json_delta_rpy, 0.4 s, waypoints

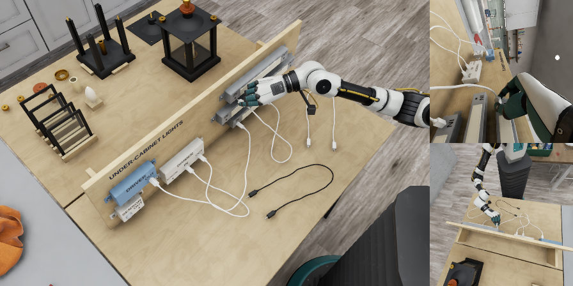R 578 -370 207, 78 -9 -62, 42 81 41, 2, tips 16 34 124, 16 57 125, 7 45 63, -10 43 56, -22 42 50. Base. Camera 496 376 1058, 13 -55 -82, -97 -23 0

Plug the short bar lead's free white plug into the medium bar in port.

{"arm": {"position": {"x": 9.7, "y": -6.2, "z": 0.7}, "rotation": {"roll": 0.0, "pitch": 0.0, "yaw": 1.1}, "grip": 0.00, "thumb": {"thumb_x": 0.9, "thumb_y": 10.0, "thumb_z": -3.0}, "index": {"index_x": 1.8, "index_y": -10.9, "index_z": -4.0}, "middle": {"middle_x": 0.0, "middle_y": 0.1, "middle_z": 0.0}, "ring": {"ring_x": -0.1, "ring_y": 0.1, "ring_z": 0.0}, "little": {"little_x": 0.3, "little_y": 0.0, "little_z": -0.1}}, "base": {"forward": 0.1, "left": 0.0, "turn_left": 0.0}}
